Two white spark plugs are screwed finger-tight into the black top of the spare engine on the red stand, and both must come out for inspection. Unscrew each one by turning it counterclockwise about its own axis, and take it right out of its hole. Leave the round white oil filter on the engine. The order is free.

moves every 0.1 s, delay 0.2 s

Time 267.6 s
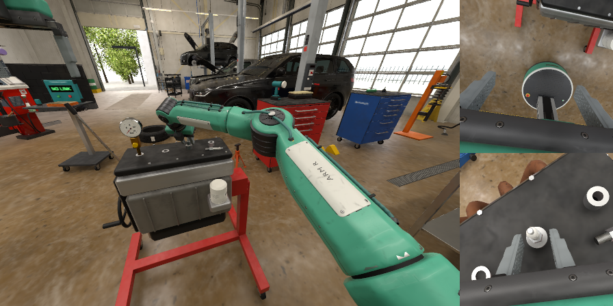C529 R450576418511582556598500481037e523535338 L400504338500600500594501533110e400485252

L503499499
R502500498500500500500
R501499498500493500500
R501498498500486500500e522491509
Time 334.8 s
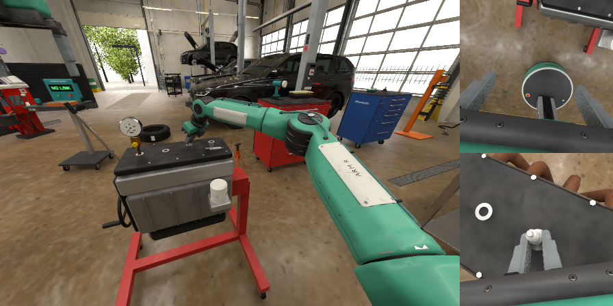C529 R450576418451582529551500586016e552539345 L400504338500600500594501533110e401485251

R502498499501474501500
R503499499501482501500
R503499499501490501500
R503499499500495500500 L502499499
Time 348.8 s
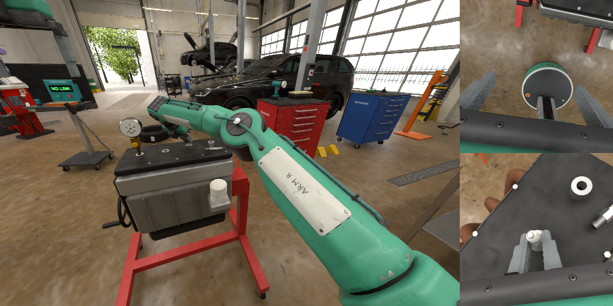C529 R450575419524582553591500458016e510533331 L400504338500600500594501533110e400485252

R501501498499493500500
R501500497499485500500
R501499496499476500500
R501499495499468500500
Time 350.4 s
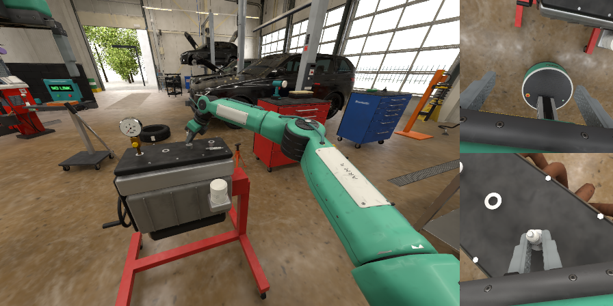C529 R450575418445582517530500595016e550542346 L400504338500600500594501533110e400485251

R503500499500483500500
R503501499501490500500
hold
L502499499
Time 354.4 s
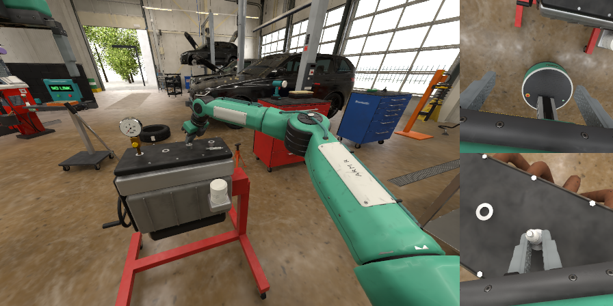C529 R450575418450582529551500586016e551537345 L400504338500600500594501533110e400485251

R503498499501470501500
R502499499501478501500
R503499499500486501500
R503499499500494500521
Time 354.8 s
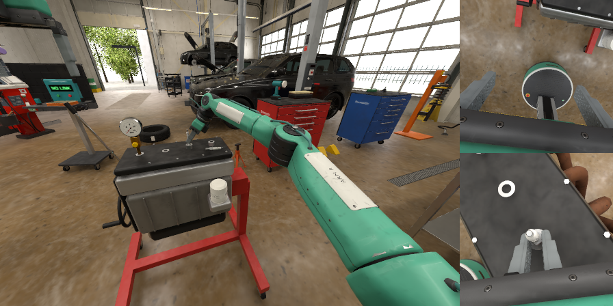C529 R450575418443582502504500600016e542547346 L400503338500600500594501533110e400485251

R503499499501500500500
R504499500501505500500 L502499499
R504497499500515500500e524494504
R504496498500526500500
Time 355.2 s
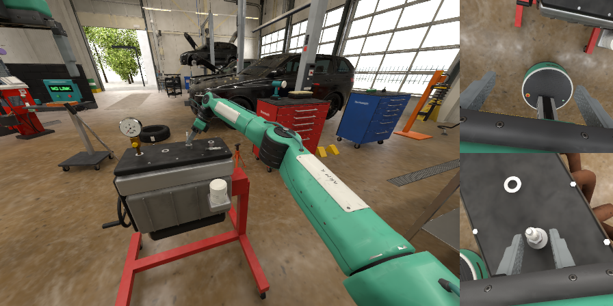C529 R450575418443582498496500600037e535548345 L400503338499600500594501533110e400485252

R504495496500537500500 L501499499
R502496495500543500500
R500497496500546501500e505468492
R499499497500547501500e487466489
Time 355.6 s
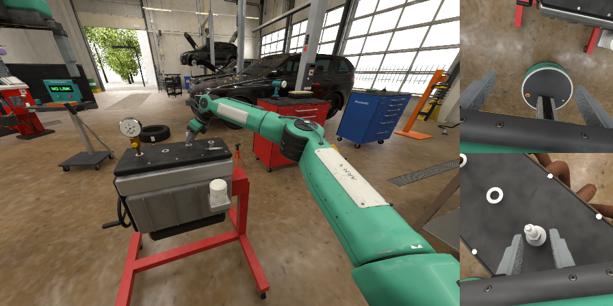C529 R451574418448582522538500592037e549543347 L400504338499600500594501533110e400485252

R499499497500549500500 L500500498
R498500498499552500500e452477484
R498500499500554500500
R499500500500554499500 L500499499
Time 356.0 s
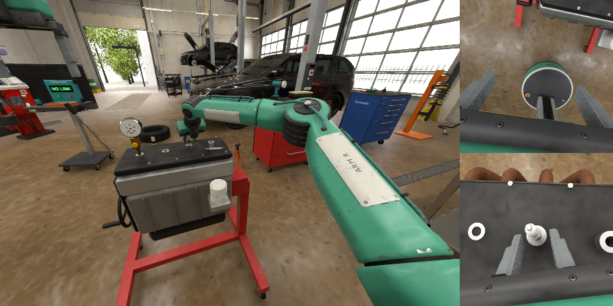C529 R451574417474582551589500546037e547529342 L400504338499600500594501533110e400486252

R500502501500548500500
R500504502500539500500
R502503501500528500463
R501501498500516500500
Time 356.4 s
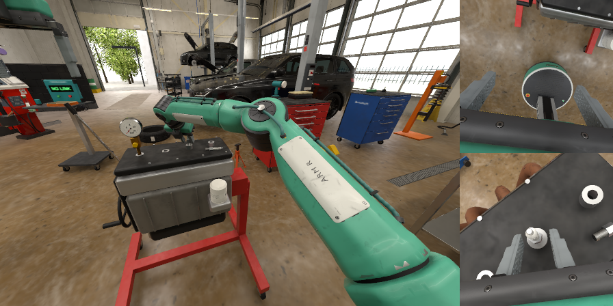C529 R450574419514582556597500475037e522528335 L400504338500600500594501533110e400486252

R503500498
R502500498500499500500
R502500498500493500500
R501499498500486500500 L502499499
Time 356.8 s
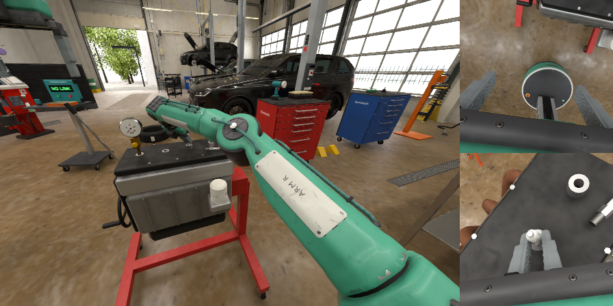C529 R450575419525582552590500456016e508536331 L400504338500600500594501533110e400486252

R501498497499478500500
R501497496499470500500
R502496496499464500500
R502496495499460500500
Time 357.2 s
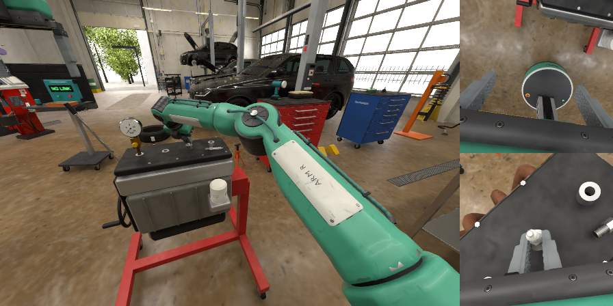C529 R450575419512582556598500479016e518531334 L400504338500600500594501533110e400485252

R503496495500459500500e546504514
R503496495500460500500e539510512
R503496496500460499500e533518511
R504496496500459499500e524525512
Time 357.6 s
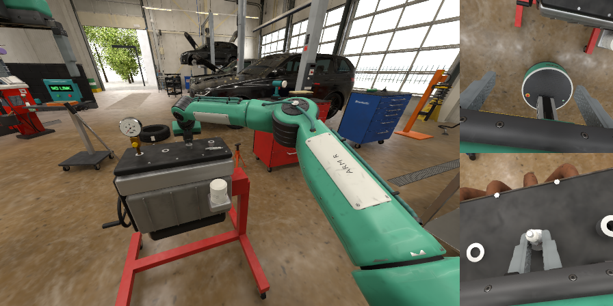C529 R450575418479581554593500536016e540528340 L400504338500600499594501533110e400485251

R504495496500459500500e515528511 L501499498e504501505
R505495497500460500500e502529510
R504496498500461500500e489527506
R504496499500462500500e475523502
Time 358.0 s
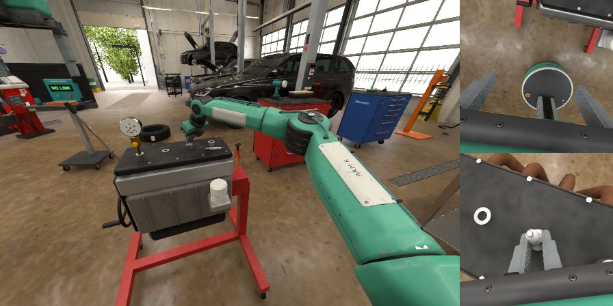C529 R450575418453582533557500582016e552537345 L400504338500600500594501533110e401485251

R503497499501466500500
R503498499501473501500
R502499499501482501500 L502499498
R503499499500490501500
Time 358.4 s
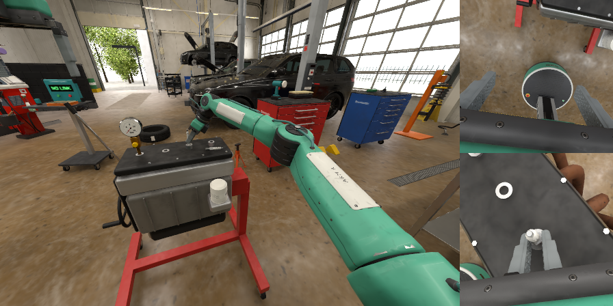C529 R450575418443582504508500600016e544546346 L400504338500600500594501533110e401485251

R503499499500495500500
hold
hold
L502499499
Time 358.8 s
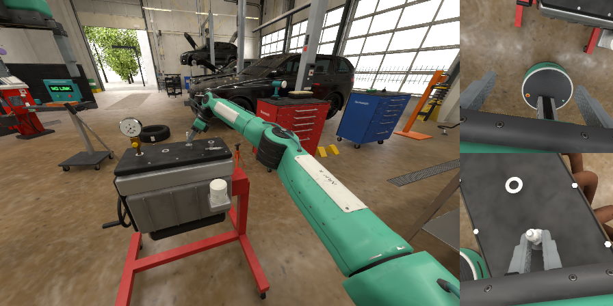C529 R449575418443582496494500600016e533548345 L400504338500600500594501533110e401485252

hold
R503499499500502500521
R503499500500504500500
R504498499501511500500
R504496497501521500500
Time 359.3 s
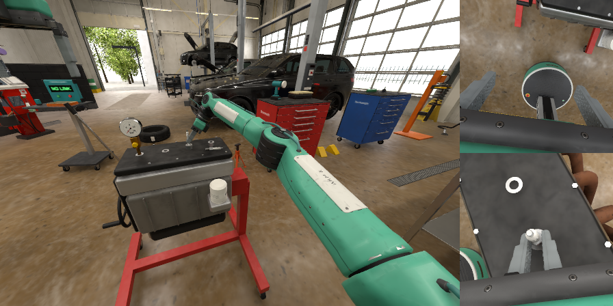C529 R450575418443582496495500600023e534548345 L400504338500600500594501533110e401485252

R505495497500531500500e540488503
R503495496500540500500e529478499
R501497496500545500500e515471494
R499498496500547501500e497470492
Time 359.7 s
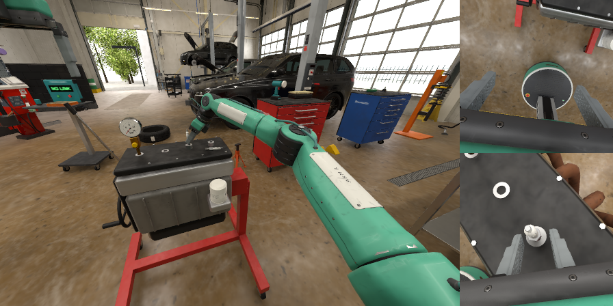C529 R451574418445582513523500597037e547545347 L400504338499600500594501533110e400485251

R499499497500548500500e480471489
R498500498499550500500
R498500498499553500500e446482484
R498500500500554500500 L499499499
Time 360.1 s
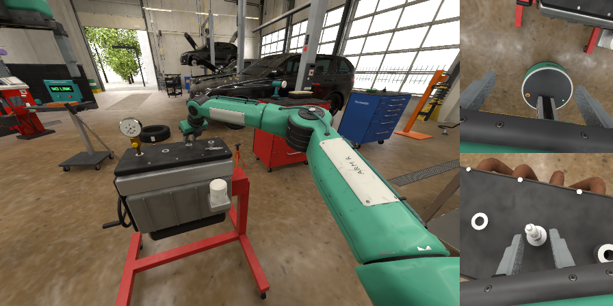C529 R451574418465582546579499561037e549532344 L400504338499600500594501533110e400485252

R499500500501552499500
R500503501500544500500
R501504501500534500463 L502500499
R502503500500521500500 L503499499
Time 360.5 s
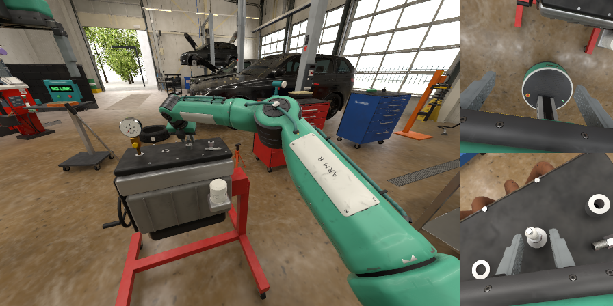C529 R450574418506582557599500489037e525528337 L400504338499600500594501533110e401485252

R502501498500510500500
hold
R502501498500497500500
R501500498500490500500e516490505
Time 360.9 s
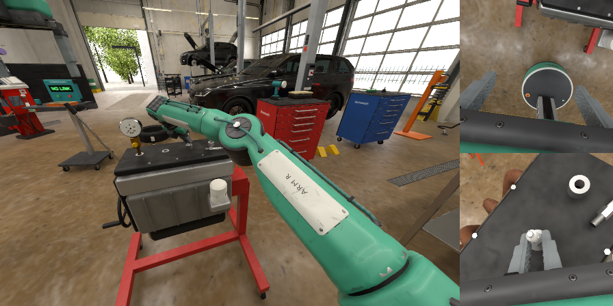C529 R450575419525582552590500456016e508537331 L400504338500600500594501533110e401485252

R501499497499482500500
R501498497499473500500
R501497496499466500500
R502497495499462500500e550491514
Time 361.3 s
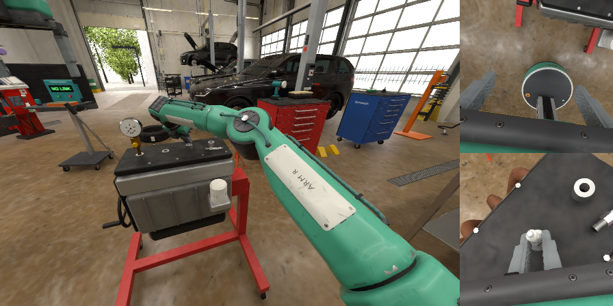C529 R450575419518581555595500469016e516532333 L400504338500600500594501533110e401485252

R502497495499460500500e547498513
R503497495499460500500e543508513
R503496495499460499500e537516512
R504496496499459499500e528523513
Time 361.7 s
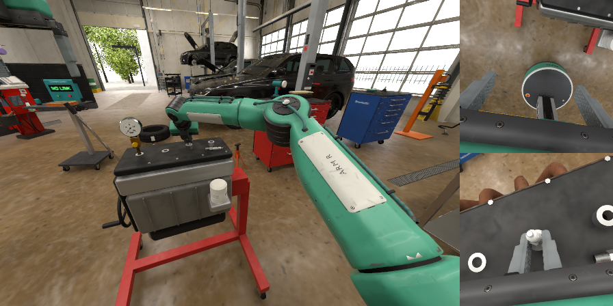C529 R450575418487581557598500522016e537527339 L400504338500600499594501533110e401485251

R504496496500459500500e521527512 L501498497
R504496497500460500500e510528509
R505496497500460500500
R504497498500461500500 L502499498
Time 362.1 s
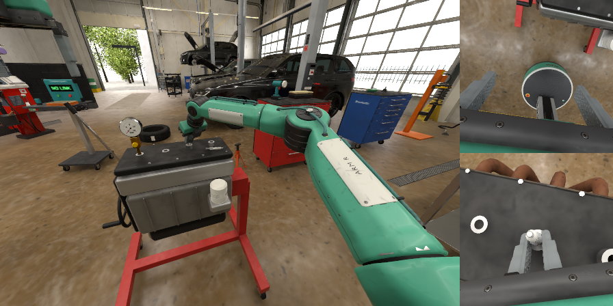C529 R450575418458582539568500573016e551535344 L400504338500600500594501533110e401485251

R504497499500463500500
R503498499501470500500
R503499499501477501500
R503500499501486501500
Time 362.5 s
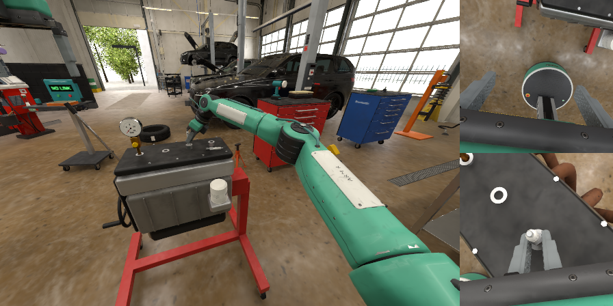C529 R450575418444582510518501598016e545546347 L400504338500600500594501533110e401485251

R503500499500494501521
R503500500500500500500 L502499499
R503499499500505500500
R503497498501515500500
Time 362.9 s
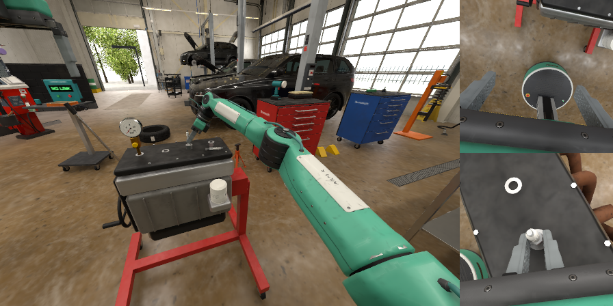C529 R450575418443582497495500600030e535548345 L400504338500600500594501533110e401485252

R504495498501526500500e538489505 L501499499
R504494497500536500500e534480501
R503495496499543500500e523474496
R501497496500547500500e507471493
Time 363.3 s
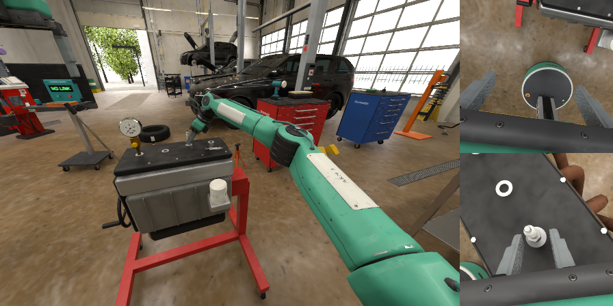C529 R450574418444582510516500599037e545546347 L400504338499600500594501533110e400485252

R499499496500548500500e488468489 L499500499
R498500497500549500500e470471487
R498500498500552500500
R498500499500554500500e440489483
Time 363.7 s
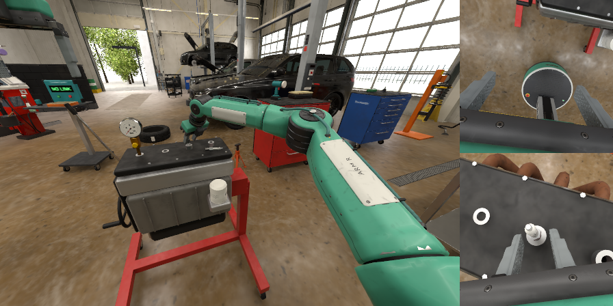C529 R451574418461582542574500568037e550533344 L400504338499600500594501533110e400485252

R498501500500553500500
R499501501500548500500
R501503502500539500500
R502503501500528500463
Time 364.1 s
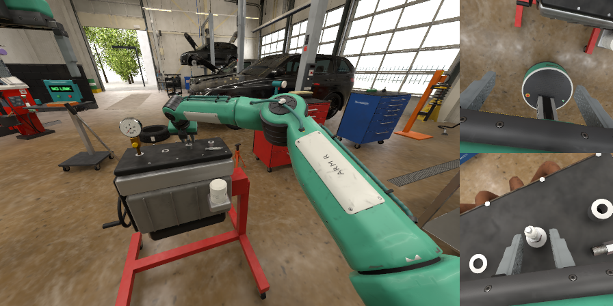C529 R450574418501582558600500498037e529527337 L400504339499600500594501533110e401485252

R502502499500516500500
hold
R502500498500499500500
R502499498500493500500 L502499499
